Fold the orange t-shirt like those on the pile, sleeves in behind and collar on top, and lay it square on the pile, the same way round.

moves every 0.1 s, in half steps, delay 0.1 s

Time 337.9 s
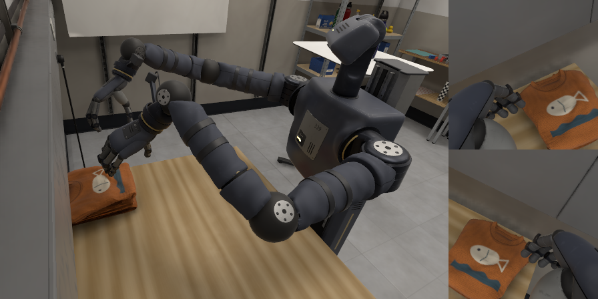C534 R427612433523594475414508450077t515501624i521592625m504593625r487593622l473594607e491591510 L449612392491594533589492545077t515499624i521407625m504407625r487407621l472406607e532602344

R494508507488516485500 L501508491518484502500
R495510508487518483500 L503508490520480503500
R495510508485522482500 L502510489522478502500
R493510511485524482500 L502512489525478504500
R492510512484524480500 L502512489525476504500
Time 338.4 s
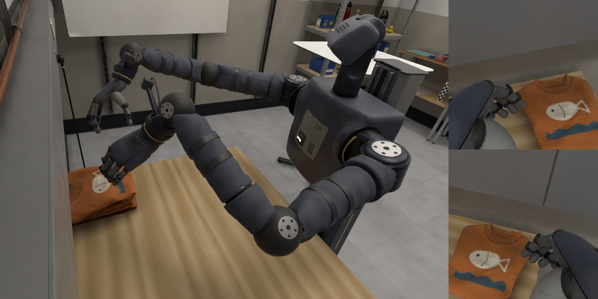C534 R425614435531585457407517466077t515501624i521592625m504593625r487593622l473594607e492595513 L449614390481585549579484559077t515499624i521407625m504407625r487407621l472406607e535610340

R493512511484524480500e502508516 L502512489527476503500
R493514511483524478500 L502512489527476503500
R493512511483526478500 L502514489527474503500
R493512511483526478500 L502514489527474503500e517528489
R493512511484524480500 L503512490527476503500e517526489
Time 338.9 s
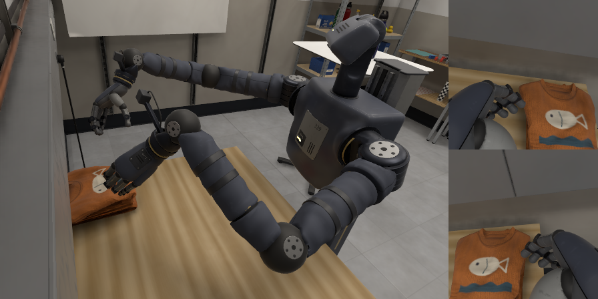C534 R424617436534572439406529483077t515501624i521592625m504593625r487593622l473594607e493598516 L449617388467572561566471569077t515499624i521407625m504407625r487407621l472406607e538617338

R495514510484524480500 L503512490525476504500
R495512508485524482500 L503512490524476502500
R495512508485522482500 L503512490522478502500
R495510508486520484500 L504510492520480503500
R498510507488518485500 L502510495520482503500
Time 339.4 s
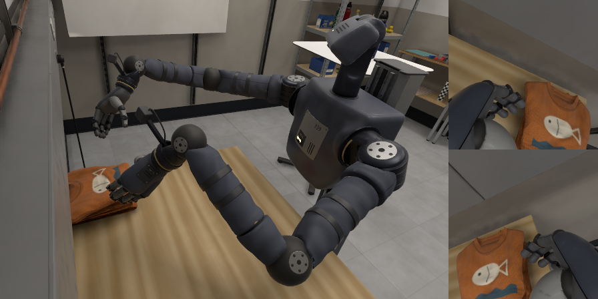C534 R422620438530556423410544497077t515501624i521592625m504593625r487593622l473594607e494602521 L449620385452557567551456574077t515499624i521407625m504407625r487407621l472406607e543624336

R498508507489516487500 L502508495518484502500
R498506505491514488500 L502506495513488501500
R499504503495508493500 L501502497507492502500
L500502500
hold
